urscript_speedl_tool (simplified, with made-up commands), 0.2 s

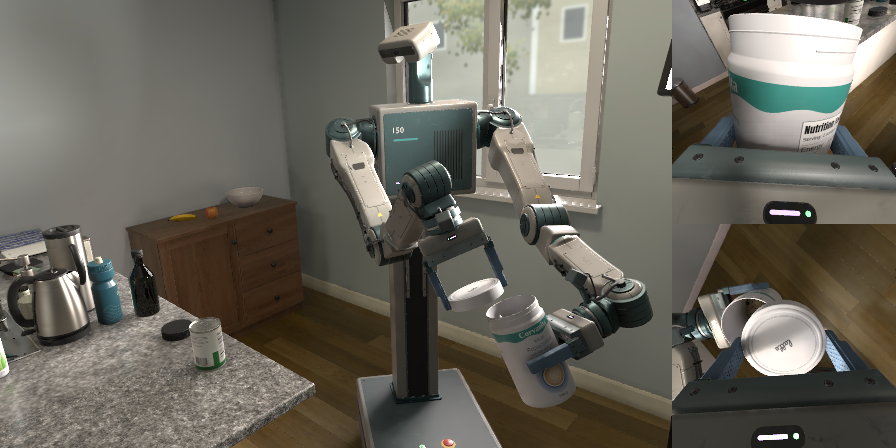R 222 378 816, 35 90 -24, -94 35 -5, 95. L 302 493 781, -92 37 -14, -5 24 97, 93. Camera 617, -2 28 96, 100 6 0

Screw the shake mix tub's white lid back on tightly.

right: speedl(in_tool([0.017, -0.120, 0.056, 0.03, -0.11, -0.28]), a=5)
right: rq_move(58)
left: speedl(in_tool([0.000, 0.000, 0.000, 0.00, 0.00, 0.00]), a=5)
left: rq_move(61)
